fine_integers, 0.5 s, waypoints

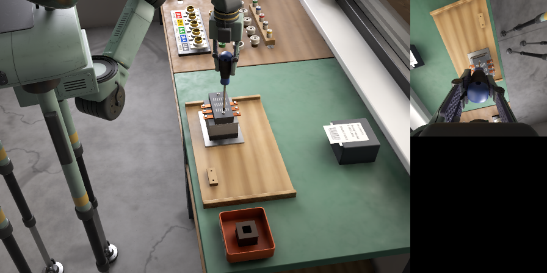R 573 -106 282, 1 0 -100, -90 43 0, 31. Base. Camera 219 -1094 1012, 20 69 -69, 96 -30 -1
57299,-10569,28157,-16670,26555,-2,3080,0,0,0

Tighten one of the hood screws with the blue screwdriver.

57299,-10462,28035,-21968,22361,23,2163,-2,-3,0
